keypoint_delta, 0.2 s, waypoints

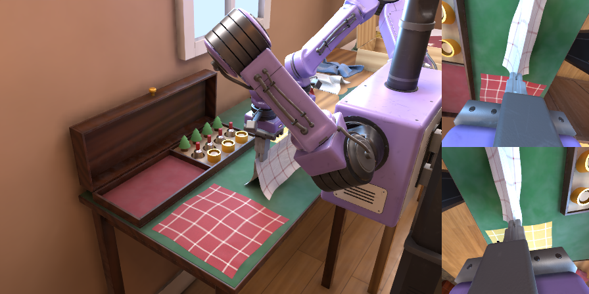R 224 584 1087, 0 100 -1, -79 0 61, 2. L 114 584 944, 0 100 0, 80 0 -60, 2. Base. Camera 692, 0 51 86, 100 0 0

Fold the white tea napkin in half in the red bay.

R500484500503500498496500504 L500484501504500495497500501 B500500500
